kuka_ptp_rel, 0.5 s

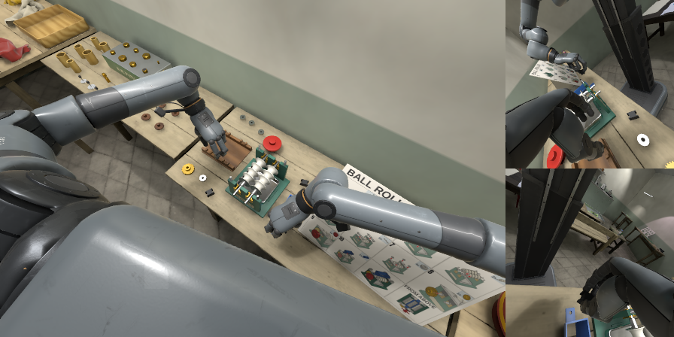R joints 48 48 -84 124 82 -54 -56, 285 0 919, 1 0 -100, -67 74 -1, 14, tips 16 31 123, 25 60 125, 6 61 124, -13 42 57. L joints 20 70 -33 102 106 -79 -89, 440 303 970, 0 1 -100, 36 93 1, 49, tips 17 -14 123, 26 -79 125, 6 -79 124, -13 -40 67. Torso joints 810. Base. Head 22 60. Camera 112 25 1547, 46 18 -87, 37 -93 0

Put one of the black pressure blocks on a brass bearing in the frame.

R: PTP_REL {A1 13.23, A2 -18.47, A3 6.76, A4 -16.81, A5 17.36, A6 -16.58, A7 -14.50}
R: GRIP(0.0)
L: PTP_REL {A1 0.02, A2 -0.10, A3 -0.06, A4 -0.19, A5 -0.03, A6 -0.02, A7 -0.12}
L: GRIP(49.0)
